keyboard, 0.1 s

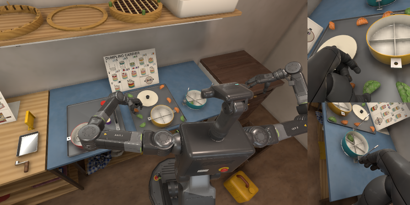R 706 713 702, 0 100 0, -97 0 25, 96, tips 15 -12 123, 21 106 124, 4 106 125, -13 107 122, -28 104 102. L -66 904 645, 24 95 -19, -63 0 -77, 27, tips 15 -18 124, 15 -76 125, 6 -43 75, -10 -40 66, -21 -39 60. Base. Camera 985, 4 78 63, 100 -5 0

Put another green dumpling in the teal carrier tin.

L> d5 f10 q2 x1
